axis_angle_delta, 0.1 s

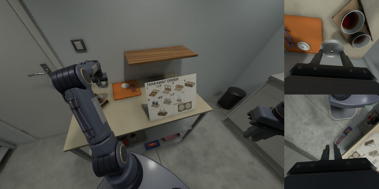R 356 -233 318, 0 0 -100, 0 100 0, 14. L 429 643 158, 24 25 -94, -72 69 0, 58. Base. Camera 43 41 665, 62 35 -70, 49 -87 0

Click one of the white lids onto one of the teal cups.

right position: 0.0 0.0 0.0
left position: -4.0 3.7 -0.3; rotation: -0.01 0.00 1.00 8.3; gripper: 5.6
base: 0.0 0.0 0.0
